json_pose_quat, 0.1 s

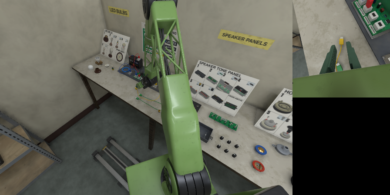R 812 3 55, 63 28 -73, 42 -91 0, 29. Base. Camera 15 171 785, 65 -20 -74, -29 -96 0
{"arm": {"position": [0.812, 0.003, 0.055], "rotation": [0.077, -0.908, -0.199, -0.361], "gripper": 0.029}, "base": [0.000, 0.000, 0.000]}

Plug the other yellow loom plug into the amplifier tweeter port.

{"arm": {"position": [0.825, 0.009, 0.041], "rotation": [0.079, -0.895, -0.182, -0.400]}}
